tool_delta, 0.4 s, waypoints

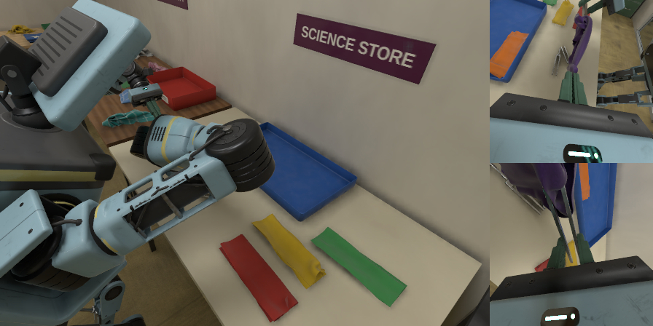R -107 526 639, 57 71 41, 54 -70 47, 22. L -301 486 885, 54 57 -62, -76 -1 -65, 2. Base. Camera 714, 1 62 79, 100 -2 0

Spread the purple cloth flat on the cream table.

R500500500500500500491 L494501490500500500498 B500500500
